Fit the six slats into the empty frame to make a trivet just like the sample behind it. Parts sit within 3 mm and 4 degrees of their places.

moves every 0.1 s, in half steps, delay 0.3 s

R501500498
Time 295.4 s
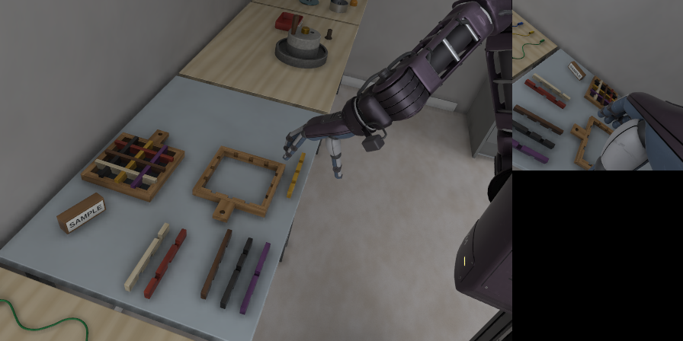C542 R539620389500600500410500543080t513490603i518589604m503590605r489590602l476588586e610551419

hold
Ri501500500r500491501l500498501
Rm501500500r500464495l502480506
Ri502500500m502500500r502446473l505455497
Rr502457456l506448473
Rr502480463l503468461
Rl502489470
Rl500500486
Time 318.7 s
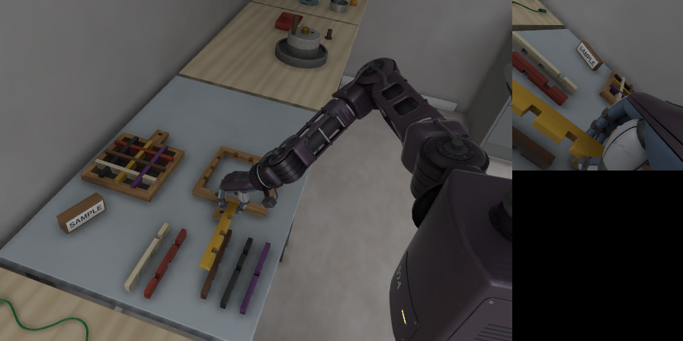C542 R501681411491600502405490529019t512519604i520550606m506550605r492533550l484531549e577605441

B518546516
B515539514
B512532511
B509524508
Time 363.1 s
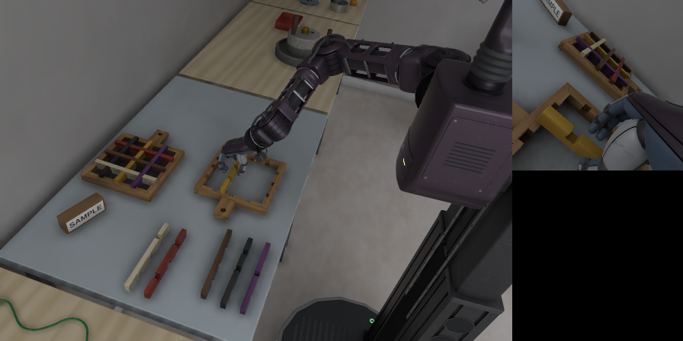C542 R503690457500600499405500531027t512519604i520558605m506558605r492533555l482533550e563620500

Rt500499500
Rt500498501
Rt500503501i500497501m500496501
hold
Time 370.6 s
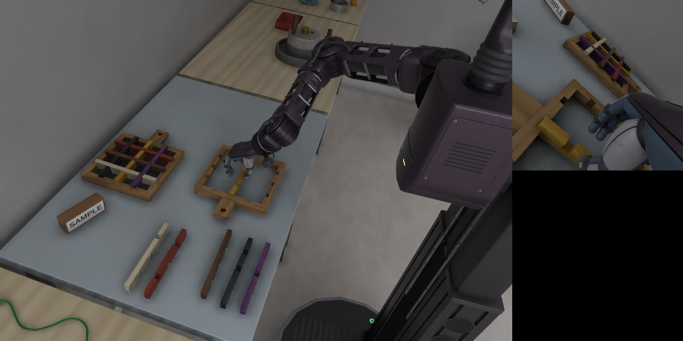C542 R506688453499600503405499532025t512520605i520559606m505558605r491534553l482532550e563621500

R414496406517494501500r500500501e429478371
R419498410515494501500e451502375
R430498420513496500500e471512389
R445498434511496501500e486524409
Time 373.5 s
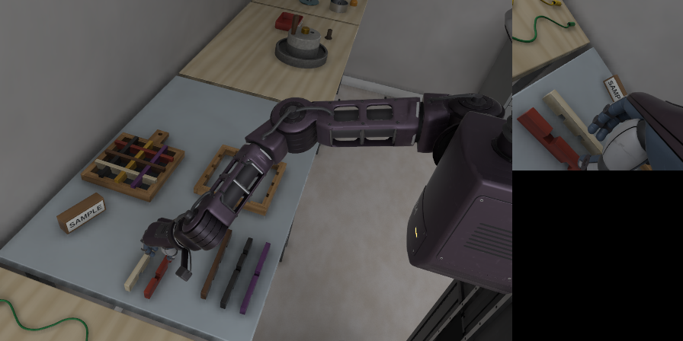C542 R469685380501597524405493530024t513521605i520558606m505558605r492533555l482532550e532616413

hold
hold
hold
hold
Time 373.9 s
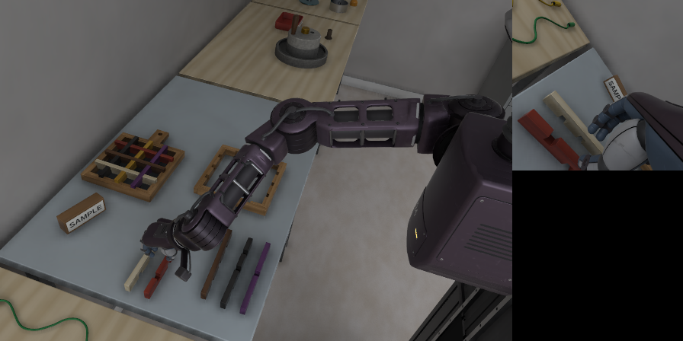C542 R469685382500597523405493530024t513521605i520558606m505558605r492533555l482532550e532616411

hold
R500518500
R501536498
R502542496e511544490
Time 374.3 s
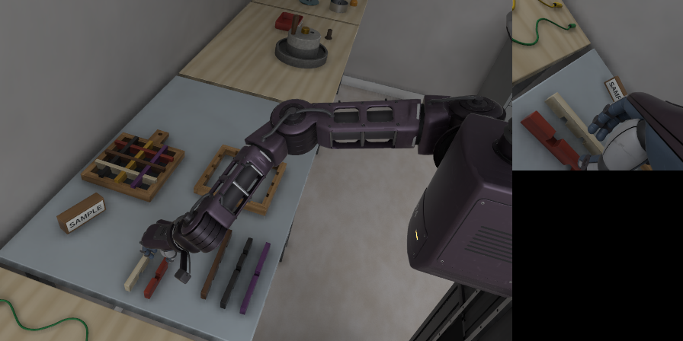C542 R469685380500597523405493530024t513521605i520558606m505558605r492533555l482532550e532616411

R501538498e513548491
R502534501e511542490
R503528499e509530491
R503522499e508522493
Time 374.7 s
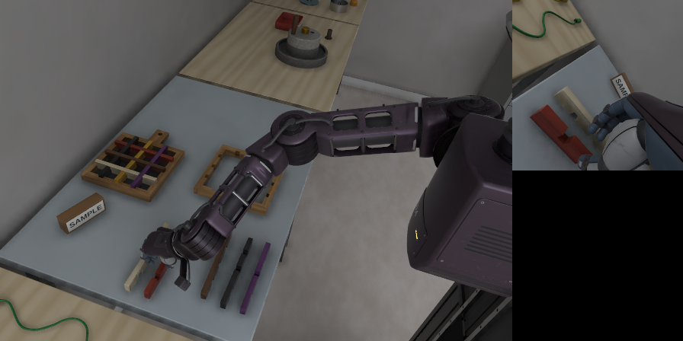C542 R469692380501597523405494530024t513521605i520558606m505558605r492533555l482532550e533621409

R501514498e507518495
hold
R501502498
hold
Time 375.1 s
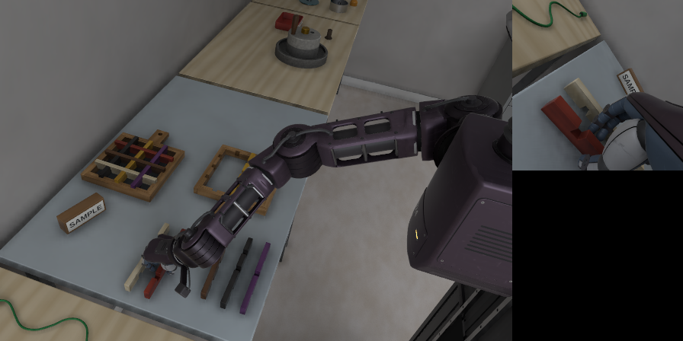C542 R468698381501597523405493530024t513521605i520558606m505558605r492533555l482532550e535628407

hold
Rt500506500i500493500m500494500
hold
Rt500506500i500493500m500494500
Rt500506500i500493500m500494500
Rt500505500i500493500m500494500
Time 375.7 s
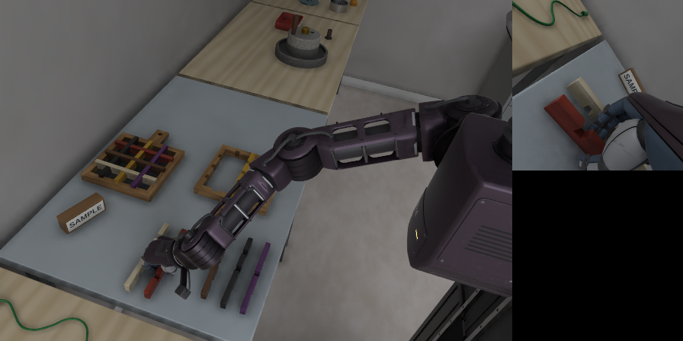C542 R468698380500597523405493530022t513522605i520557606m505557606r492533555l482532550e536629407

Rt500502499i500497499m500494499
Rt500506498i499495498m500498498l500501500
Rt501514495i498493497m500496497r500501498l500501499
Rt502521493i498491497m499494497r500500497l501500498
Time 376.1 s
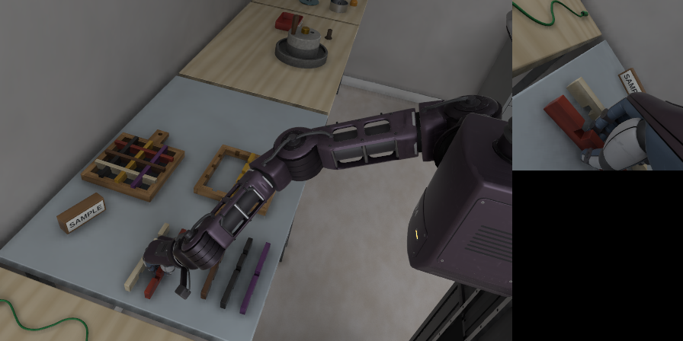C542 R468698380500597523405493530009t513527605i520549606m505550606r492533555l482532550e536629407

Rt502521492i498490496m499492496l501500498
Rr500500498l501500498
Rt503519493r500500498l500500498
Rr500500498l500500498
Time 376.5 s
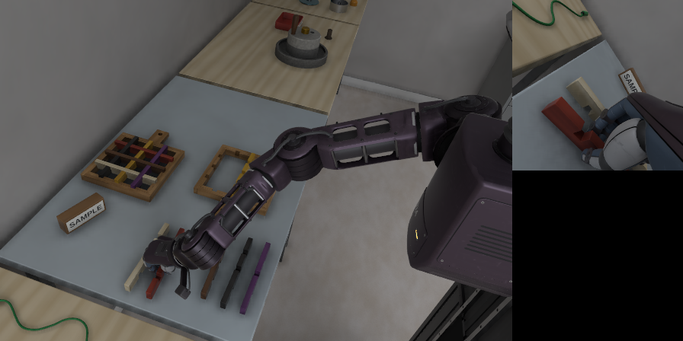C542 R468698381500597523405493530007t512528605i520547606m506549605r492534554l482533549e536629407

hold
Ri497490496r500500498l500500498
Rl501499502
Ri497491497
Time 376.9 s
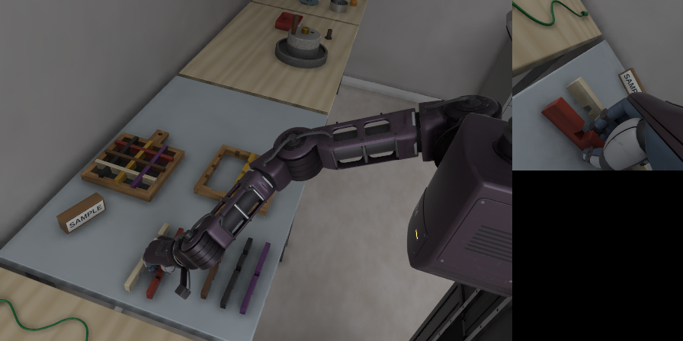C542 R468698381500597523405493530006t512529605i521547606m505549605r492534551l482533546e536629407

Ri498491497
Rl501499502
hold
hold
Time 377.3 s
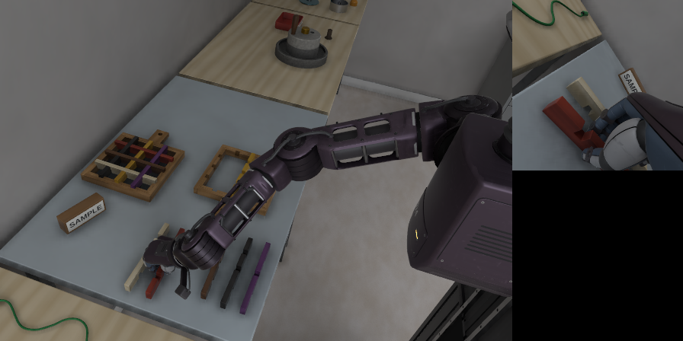C542 R468698380500597523405493530007t512529605i520548606m505549605r492533550l483532547e536629407

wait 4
R503484499
R503468499
R500452500
R501446498
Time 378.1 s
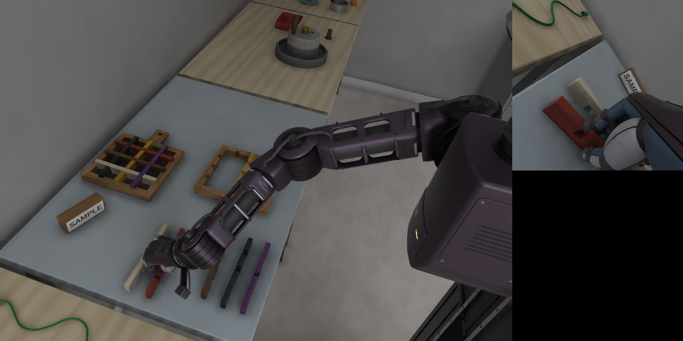C542 R468698381500597523405493530007t513529605i521548606m505549605r492533550l483531548e536629407

R501460498
hold
hold
hold
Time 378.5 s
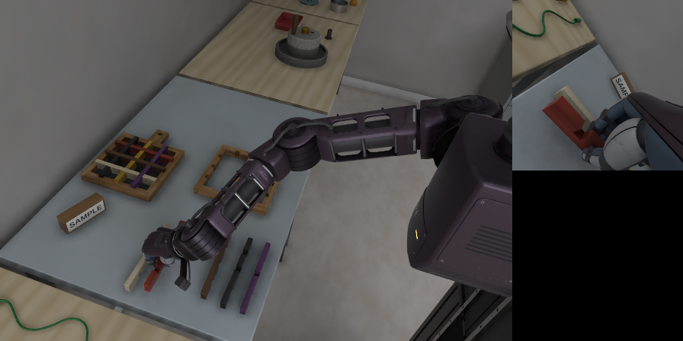C542 R468690381500597523405493530007t513529605i521548606m505549605r492533550l483531548e535625411

R514488518500488500500
R529478541500474500500
R547482569500458500500
R561492587500444500500
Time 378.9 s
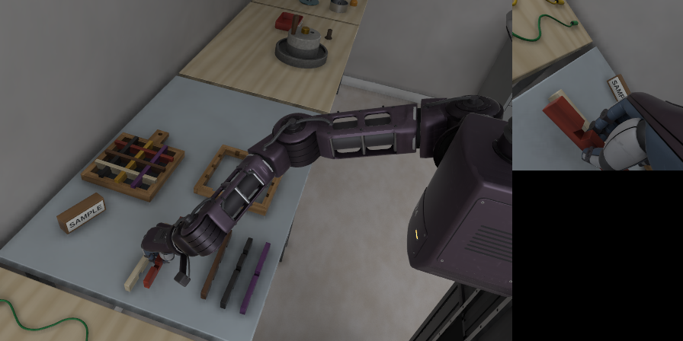C542 R468688381500597523405493530007t513529605i521548606m505549605r492533550l483531548e534624411

R567498596498436499500
R570500600498436499500
R568500599499436497500e589454611
R569500597499436497500e585440591
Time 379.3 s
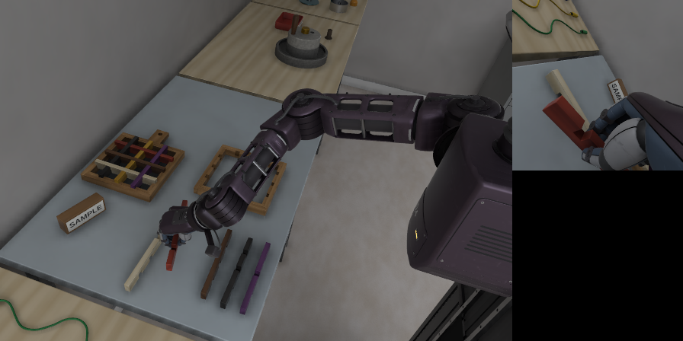C542 R475685390495597523401493508007t513529605i521548606m505549605r492533550l483531548e542620434

R568500594499434497500e571426569
R565500591499438497500e543416540
R547498569498454499500e516424517
R525494545498472499500
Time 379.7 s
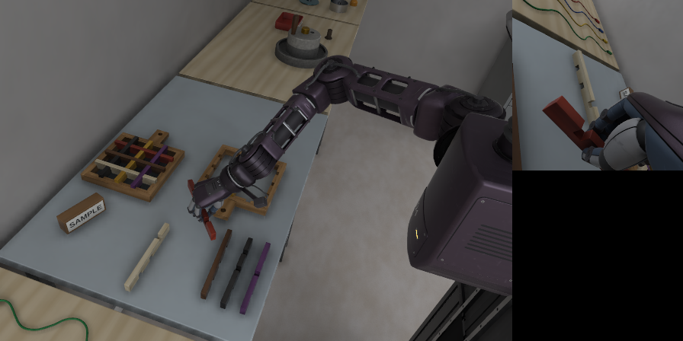C542 R490685414485598517410494457007t513529605i521548606m505549605r492533550l483531548e560611458

R515498529500482500500
R514496527500482500500e502480501
R520498527500482500500e519496511
R527500533502480496500e525508517
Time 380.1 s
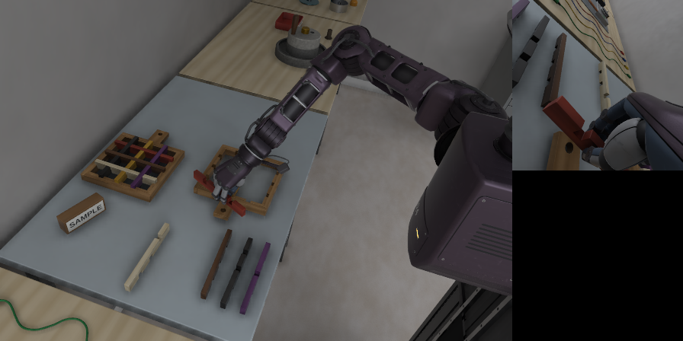C542 R501685428481598509429493429007t513529605i521548606m505549605r492533550l483531548e565597463

R527502533502480496500e526506515
R532502544501470498500e533514518
R542502560501458498500
R539510558501462498500
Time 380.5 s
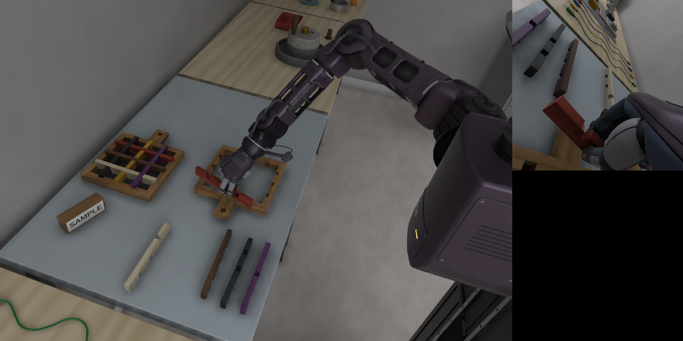C542 R504685434480598507439493421007t513529605i521548606m505549605r492533550l483531548e568595464

R528522540501474498500
R512518517500488500500e517538506
R504506502
hold
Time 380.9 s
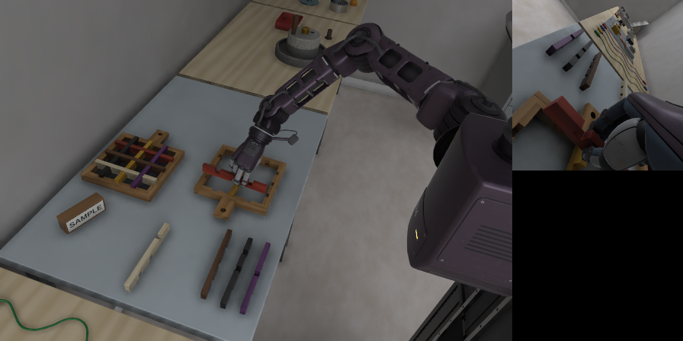C542 R512686445480598502460494408007t513529605i521548606m505549605r492533550l483531548e574598467

hold
R501498498
hold
hold
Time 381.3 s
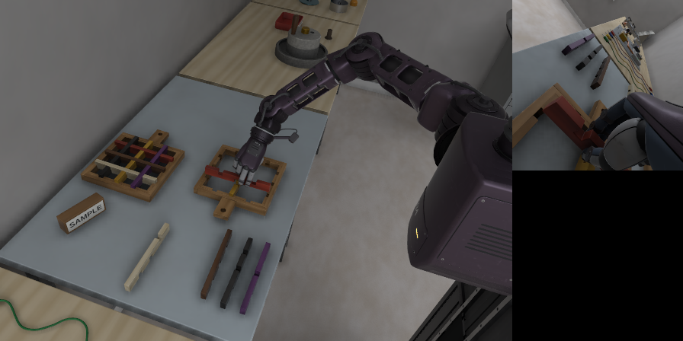C542 R513689448480598501465494406007t513529605i521548606m505549605r492533550l483531548e576603468

hold
R502504496501500503500
R503512495502500505500
R502516496e508520502
R502516496e506524501
R502512496
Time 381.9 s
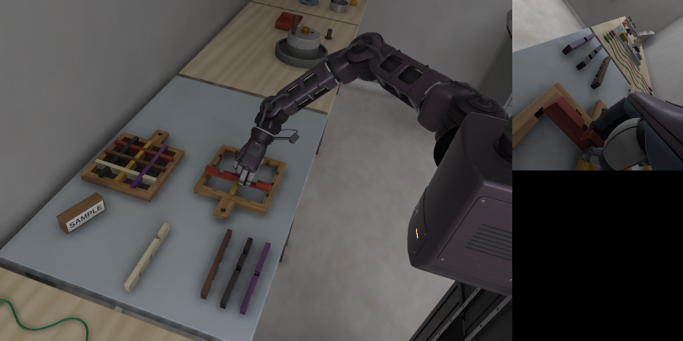C542 R513689448480598501465494406007t513529605i521548606m505549605r492533550l483531548e577603468

R502506496
R500504496
hold
R499502497
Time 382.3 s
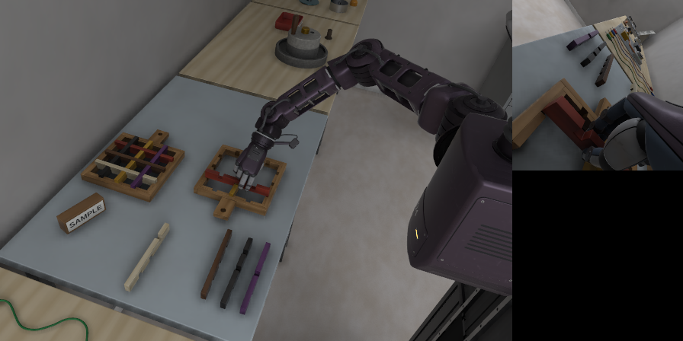C542 R513692447478598502465494406007t513529605i521548606m505549605r492533550l483531548e578607468

R500500500
R502502501
hold
R504502497
